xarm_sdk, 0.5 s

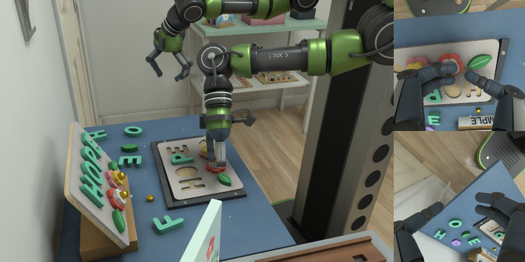R 377 -286 881, 0 0 -100, -66 75 0, 50, tips 0 -34 131, 12 33 132, -12 33 132. L 395 78 796, 0 0 -100, 33 94 0, 12, tips 0 17 129, 12 -11 129, -12 -13 129. Base. Camera 709 666 1268, -35 -79 -50, -91 41 0
right.set_servo_cartesian([376.6, -285.8, 881.3, -179.8, -0.1, -138.5])
right.set_gripper_position(335)
right.move_thumb(0.0, -34.1, 130.9)
right.move_index(11.5, 32.7, 131.6)
right.move_middle(-11.5, 32.6, 131.7)
left.set_servo_cartesian([394.8, 78.4, 795.6, -180.0, 0.2, 160.6])
left.set_gripper_position(80)
left.move_thumb(0.0, 16.9, 129.4)
left.move_index(11.5, -11.2, 128.7)
left.move_middle(-11.5, -13.0, 129.3)
base.move(0.0, 0.0, 0.0)

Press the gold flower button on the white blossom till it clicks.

right.set_servo_cartesian([375.6, -288.2, 880.9, -179.9, 0.0, -138.5])
right.set_gripper_position(337)
right.move_thumb(0.0, -34.2, 130.1)
right.move_index(11.5, 33.0, 131.7)
right.move_middle(-11.5, 32.8, 131.7)
left.set_servo_cartesian([391.7, 65.6, 792.2, -180.1, 0.2, 160.3])
left.set_gripper_position(0)
left.move_thumb(0.0, 8.5, 129.4)
left.move_index(11.5, -5.1, 130.7)
left.move_middle(-11.5, -5.9, 131.1)
base.move(-0.3, -0.7, -0.1)
